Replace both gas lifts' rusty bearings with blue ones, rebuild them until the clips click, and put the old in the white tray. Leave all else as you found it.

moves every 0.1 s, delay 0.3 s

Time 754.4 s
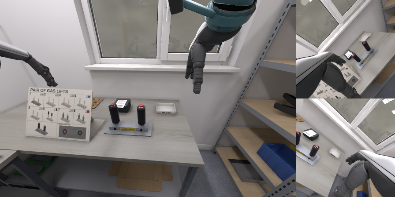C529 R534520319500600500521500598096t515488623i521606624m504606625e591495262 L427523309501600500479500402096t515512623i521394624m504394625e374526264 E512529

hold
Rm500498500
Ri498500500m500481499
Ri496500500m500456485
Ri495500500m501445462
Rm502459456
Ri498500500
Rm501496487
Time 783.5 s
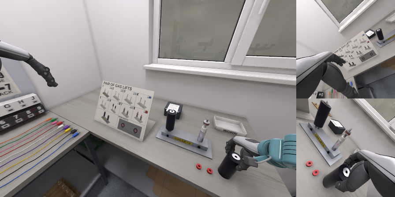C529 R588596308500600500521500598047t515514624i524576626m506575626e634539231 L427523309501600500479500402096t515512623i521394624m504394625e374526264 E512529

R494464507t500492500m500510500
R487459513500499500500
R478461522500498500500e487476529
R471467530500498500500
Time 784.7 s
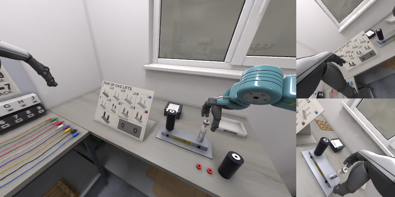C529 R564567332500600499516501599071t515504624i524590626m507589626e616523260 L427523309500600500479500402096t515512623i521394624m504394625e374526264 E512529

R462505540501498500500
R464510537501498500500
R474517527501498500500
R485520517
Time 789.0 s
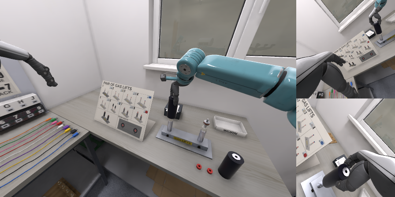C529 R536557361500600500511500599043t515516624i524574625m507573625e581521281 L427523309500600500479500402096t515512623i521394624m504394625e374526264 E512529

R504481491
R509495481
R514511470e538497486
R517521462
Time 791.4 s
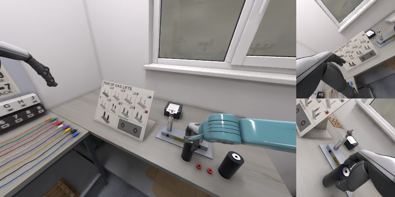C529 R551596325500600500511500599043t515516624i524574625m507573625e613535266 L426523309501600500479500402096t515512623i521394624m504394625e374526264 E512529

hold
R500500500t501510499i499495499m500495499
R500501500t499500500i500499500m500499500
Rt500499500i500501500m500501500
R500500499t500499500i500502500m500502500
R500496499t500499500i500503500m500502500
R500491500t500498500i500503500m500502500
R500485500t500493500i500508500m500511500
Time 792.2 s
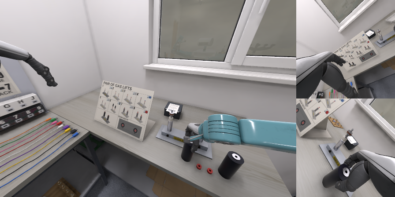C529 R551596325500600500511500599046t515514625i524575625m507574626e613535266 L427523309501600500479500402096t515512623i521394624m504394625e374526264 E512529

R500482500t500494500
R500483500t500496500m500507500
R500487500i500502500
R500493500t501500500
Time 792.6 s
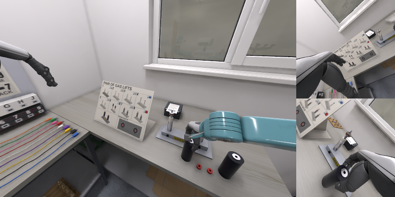C529 R551593325500600500511500599053t515512625i524580625m507579626e613533266 L427523309501600500479500402096t515512623i521394624m504394625e374526264 E512529

hold
hold
hold
Rt500498500i499504500m499495498
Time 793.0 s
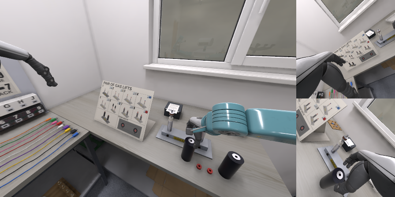C529 R551587325500600500511500599063t515508625i524585625m507586626e613531265 L427523309501600500479500402096t515512623i521394624m504394625e374526264 E512529

Rt499492501i496510501m498481489
Rt500485500i494516500m499462470
Rt500483498i493516498m500465456
Rm502480462
hold
Rm500499492
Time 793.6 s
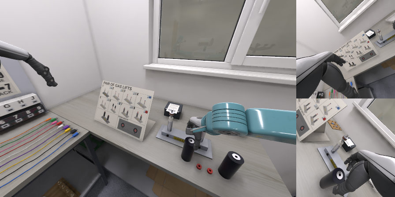C529 R551587325500600500511500599065t515500625i521596626m504564613e613531265 L426523309501600500479500402096t515512623i521394624m504394625e374526264 E512529

hold
Rm500500499
hold
hold
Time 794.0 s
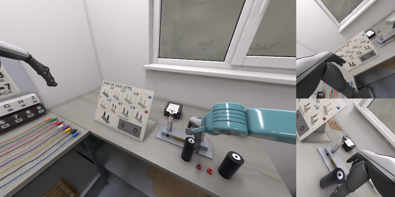C529 R551587325500600500511500599071t515488623i516605624m506544575e613531265 L427523309501600500479500402096t515512623i521394624m504394625e374526264 E512529

hold
R498486505t500504501i499499500
R495472512t500512501i499494501
R489465524t500515501i499489502
R485467536t500514496i500486498
R481471545t500512490i500487494
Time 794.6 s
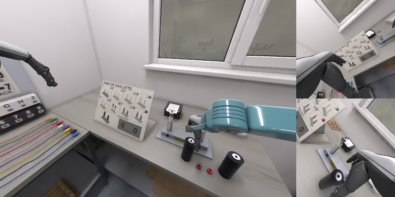C529 R551584327500600500511500599069t515490623i515604624m506543574e612530265 L426523309500600500479500402096t515512623i521394624m504394625e374526264 E512529

R479477548t501512483i500489488
R479486550t501509486i501489484
R480496548t500504492i501490489
R485512537t500504497i501497494
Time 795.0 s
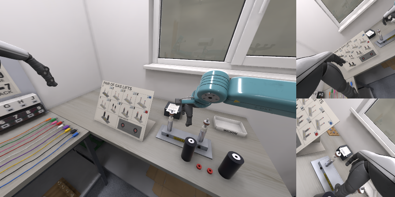C529 R544571342500600499511501599041t515509618i515586621m506543574e603524272 L427523309500600500479500402096t515512623i521394624m504394625e374526264 E512529

R491525523i500501500
R497528511t500504499i500498499m500500499
R499524503t500501500i500497500m499500500
R500517500t500502500i500496499m500500499
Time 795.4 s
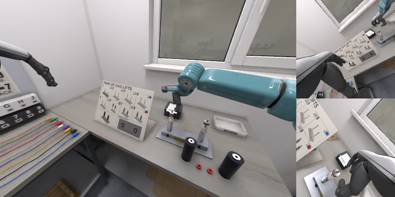C529 R537571359500600499511501599028t516517607i516577608m506543574e586525281 L427523309500600500479500402096t515512623i521394624m504394625e374526264 E512529

R500511500t501506499i501494498m500500497
R500505500t501500500i500501500m500500501
Rt500499500i500502501
Rm500500502
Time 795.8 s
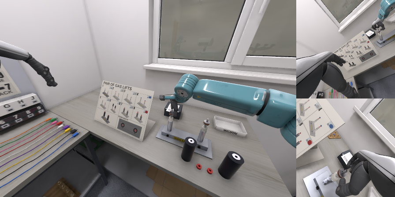C529 R536580361500600500510500599024t516520606i516574607m506544574e584530283 L427523309501600500479500402096t515512623i521394624m504394625e374526264 E512529

hold
Rt500499500
Rt500504500i500495500
hold
Ri500495500
Rt501503500i501495500
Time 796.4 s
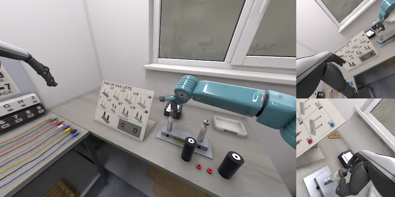C529 R536581361500600500511500599024t516520606i517574608m506543574e584531283 L426523309501600500479500402096t515512623i521394624m504394625e374526264 E512529

Ri501495500
Rt501502500i501495500
Rt500502500i500495500
Rt500503500i500495500
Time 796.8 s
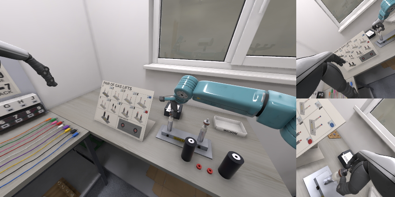C529 R536581361500600500511500599017t517524606i517569608m506543574e584531283 L426523309501600500479500402096t515512623i521394624m504394625e374526264 E512529

Rt500504500i500495500
Rt500504500i500497500
Rt500501500i500499499
Rt500502499i501496498m500500499
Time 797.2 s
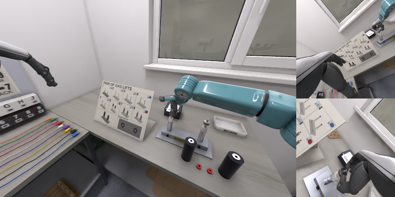C529 R536581361500600500511500599011t517527606i518563608m506543574e584531283 L426523309501600500479500402096t515512623i521394624m504394625e374526264 E512529

Rt500504497i501493496m500500497
Rt501506497i502492496
R500499500m500500497
R500496500m500500497
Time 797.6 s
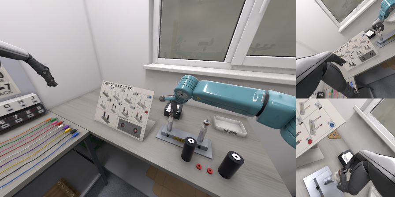C529 R536581361500600500511500599009t517529607i518562608m506543574e584531283 L427523309501600500479500402096t515512623i521394624m504394625e374526264 E512529

R500491500m500500497
R500484500m500500497
R500480500
R499478500m500500497
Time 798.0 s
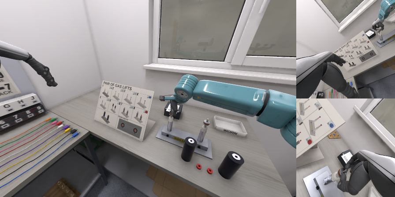C529 R536580361500600500511500599009t518529607i519562609m506543570e584531283 L426523309501600500479500402096t515512623i521394624m504394625e374526264 E512529

R497479495
R493481487500501500500m500500497
R489490478500503500500
R485506471500504500500
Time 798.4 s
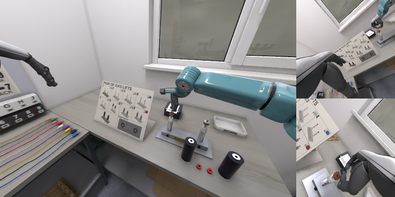C529 R536572361500600500511500599009t518529607i519562609m506543566e584527282 L427523309501600500479500402096t515512623i521394624m504394625e374526264 E512529

R484523470500505500500m500501498e505500498
R486536474500505500500e502507501
R488544478499505500500
R490548480499505500500
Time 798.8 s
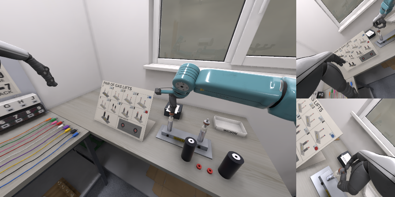C529 R531570351500600500515500599009t518529607i519562609m506544564e585524281 L427523309501600500479500402096t515512623i521394624m504394625e374526264 E512529

R490549482500505500500
R490549483500505500500
R491549483500505500500
R492549484500504500500
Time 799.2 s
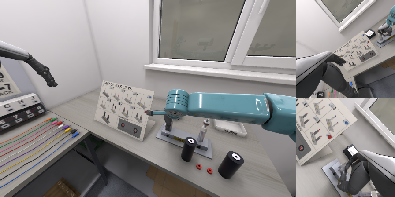C529 R526589342500600500522500598009t518529607i519562609m506544562e585529282 L427523309501600500479500402096t515512623i521394624m504394625e374526264 E512529

R493545486500503500500
R495539490500503500500
R497531495
R499524498
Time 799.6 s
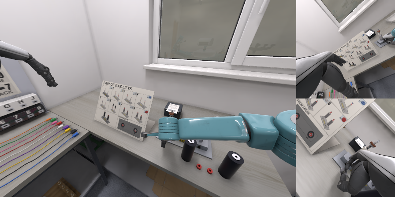C529 R523609335500600500528500596009t518529607i519562609m506544562e582539284 L427523309501600500479500402096t515512623i521394624m504394625e374526264 E512529

R500516500
R500510500
R499505500
hold
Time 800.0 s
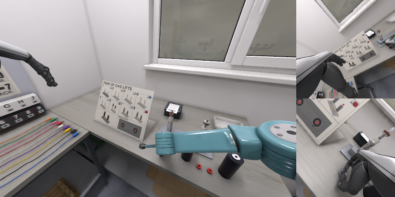C529 R522621333500600500531500595009t518529607i519562609m506544562e579547285 L427523309501600500479500402096t515512623i521394624m504394625e374526264 E512529

R500501500
hold
hold
Rt500503498i500496498
R500502500t500500501i500499500
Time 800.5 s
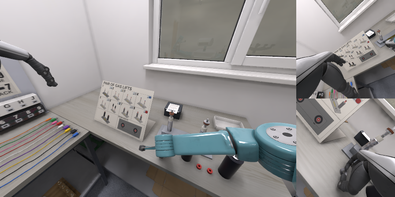C529 R521623333500600500530500595009t518529607i519562609m506544562e578549285 L427523309501600500479500402096t515512623i521394624m504394625e374526264 E512529

Rt500499500i500501500
Rt500498500i500502500
R501499500t500497500i500503500
R501493500t500496500i500503500
R501483500t499492500i499509499m500499504
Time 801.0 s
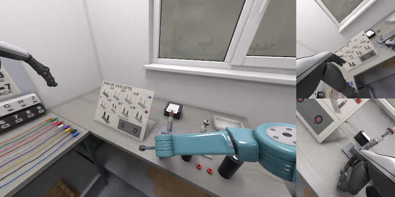C529 R521623333500600500530500595010t518529607i519563608m506544562e578549285 L427523309501600500479500402096t515512623i521394624m504394625e374526264 E512529

R503473501t498492501i498510500m500498507
R510463502t499495499i498507499m500498507
R519458503500499500500m500500506
R527458505t500500499m500501505
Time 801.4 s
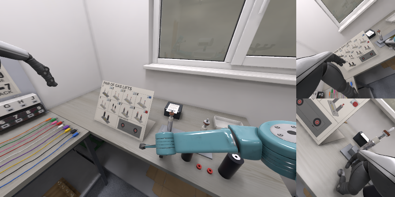C529 R522619333500600500530500595020t517522607i518570608m506544565e579547285 L426523309501600500479500402096t515512623i521394624m504394625e374526264 E512529

R534462506499498500500
R538467507499498500500
R541470507500498500500m500500501
R543471507500498500500
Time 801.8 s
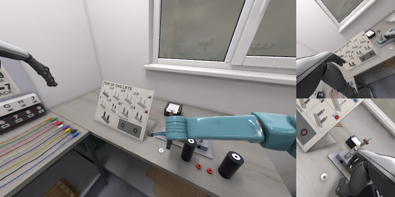C529 R531602335500600501529499596025t516519606i516574607m506543573e587537283 L427523309501600500479500402096t515512623i521394624m504394625e374526264 E512529

R543471507500497500500
R542471507
R542472507500498500500
R543473508500498500500
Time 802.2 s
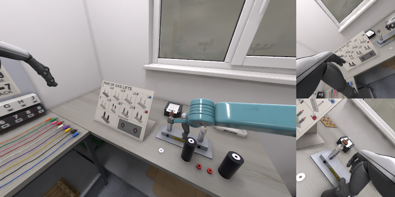C529 R548589337500600500526500597025t516519606i516574607m506543574e601530275 L427523309501600500479500402096t515512623i521394624m504394625e374526264 E512529

R542475508500498500500
R535485506
R525495504500499500500
R514508502
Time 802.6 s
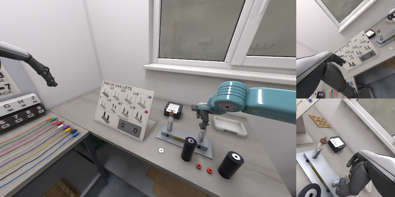C529 R565578340500600500523500597025t516519606i516574607m506543574e611526265 L427523309501600500479500402096t515512623i521394624m504394625e374526264 E512529

R505516501
R500516500
R499511500e499502502
R500505500e499499501
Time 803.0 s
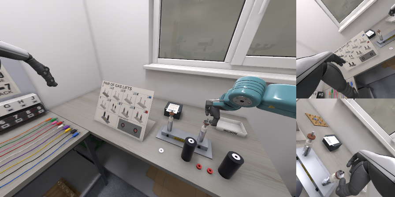C529 R575577342499600500521500598025t516519606i516574607m506543574e616527261 L426523309501600500479500402096t515512623i521394624m504394625e374526264 E512529

Re499499501
hold
hold
Rt501504500i501495500
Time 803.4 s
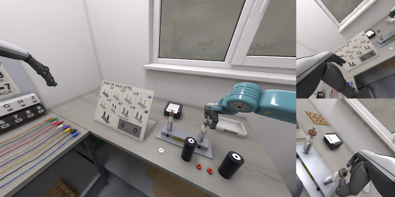C529 R575581342500600500522500598025t516519606i516574607m506543574e616528261 L426523309501600500479500402096t515512623i521394624m504394625e374526264 E512529

hold
Ri500495500
R500501500t500502500i500495500
hold
Rt500503500i501495500
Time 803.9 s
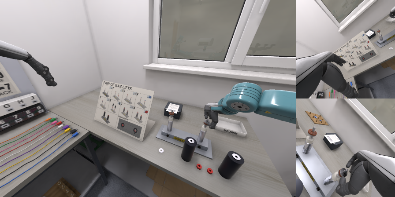C529 R575581342500600500522500598020t517522606i517570607m506543574e616528261 L426523309501600500479500402096t515512623i521394624m504394625e374526264 E512529

Rt500503500i500495500
Rt500504500i500495500
Rt501504500i501495500
Rt501504500i500500501
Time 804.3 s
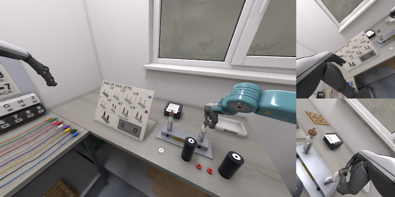C529 R575581342500600500522500598014t517525606i518565607m506543574e616528261 L426523309501600500479500402096t515512623i521394624m504394625e374526264 E512529

Rt500501500i500499500
Rt500501498i500497498
Rt500501499i501495498m500500498
Rt500503499i501495498m500500497
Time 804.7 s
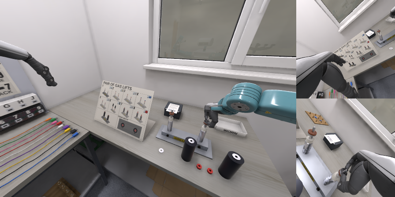C529 R575581342500600500522500598009t518529607i518563608m506543574e616528261 L426523309501600500479500402096t515512623i521394624m504394625e374526264 E512529

R499499500i501494498m500500497
R499496500t500504498m500500497
R500491500t500504498i501493497m500500497
R500484500t500505497i501492496m500500497
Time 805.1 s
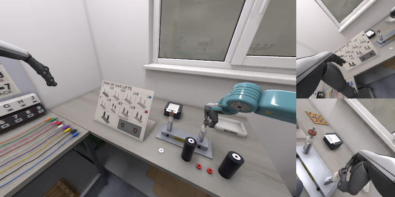C529 R575581342500600500522500598009t518529607i518562608m506543572e616528261 L426523309501600500479500402096t515512623i521394624m504394625e374526264 E512529

R500479500
R499478500t500506497i502491496m500500497
R493479498
R482481494500502500500m500500497
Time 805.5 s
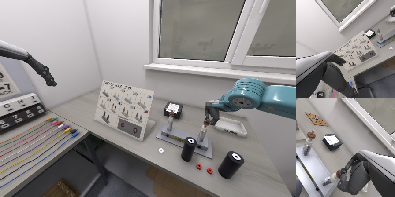C529 R575576342500600500522500598009t518529607i518562608m506543568e616527260 L426523309501600500479500402096t515512623i521394624m504394625e374526264 E512529

R468489490500505500500
R456502486499507499500
R453517485499508499500m500501498e475495521
R456531485500509500500e475502522
